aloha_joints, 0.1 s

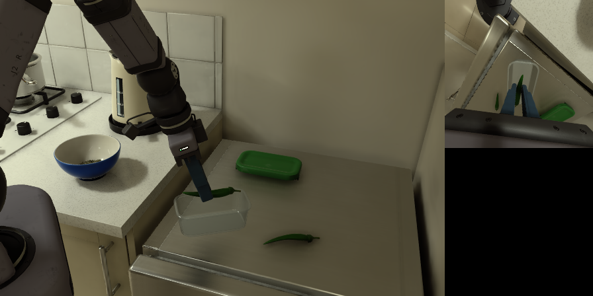R joints -34 27 117 -29 27 75, 447 190 95, 29 -7 -95, 27 96 1, 15. Torso joints 867. Camera 159 -476 598, 39 79 -48, 90 -44 0
[-0.596, 0.470, 2.043, -0.507, 0.473, 1.307, 0.11, 0.867]

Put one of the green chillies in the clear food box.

[-0.598, 0.484, 2.042, -0.516, 0.467, 1.319, 0.10, 0.866]
